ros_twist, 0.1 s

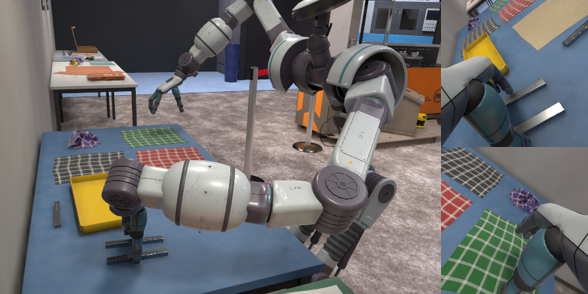R 464 -690 990, 0 0 -100, 100 0 0, 119, tips 21 -14 152, 30 130 154, 6 130 155. L 789 236 879, 0 -1 -100, 8 100 -1, 61, tips 22 -2 153, 21 -113 155, 9 -54 93. Base. Camera 916 1081 1433, -37 -87 -33, -93 37 4

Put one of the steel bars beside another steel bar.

right_twist: {linear: {x: 0.000, y: 0.000, z: 0.000}, angular: {x: 0.00, y: 0.00, z: 0.00}}
right_gripper: {position: 0.119}
right_thumb: {thumb_x: 0.000, thumb_y: 0.000, thumb_z: 0.000}
right_index: {index_x: 0.000, index_y: 0.000, index_z: 0.000}
right_middle: {middle_x: 0.000, middle_y: 0.000, middle_z: 0.000}
left_twist: {linear: {x: 0.001, y: -0.002, z: -0.028}, angular: {x: 0.00, y: 0.00, z: 0.00}}
left_gripper: {position: 0.061}
left_thumb: {thumb_x: 0.000, thumb_y: 0.000, thumb_z: 0.000}
left_index: {index_x: 0.000, index_y: 0.000, index_z: 0.000}
left_middle: {middle_x: 0.000, middle_y: 0.000, middle_z: 0.000}
cmd_vel: {linear: {x: 0.000, y: 0.000}, angular: {z: 0.00}}
